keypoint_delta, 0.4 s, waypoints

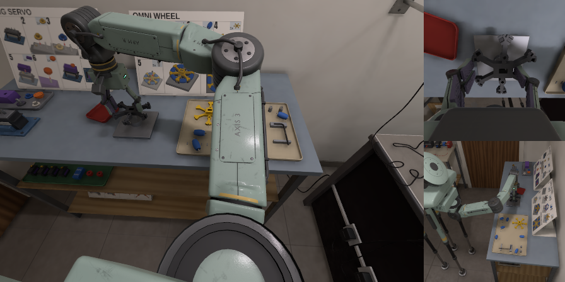R -289 410 464, 0 100 0, 100 0 -5, 79. Base. Camera 489, 0 79 62, 100 0 0

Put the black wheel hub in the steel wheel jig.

R500505500509501500490501501 B500500500
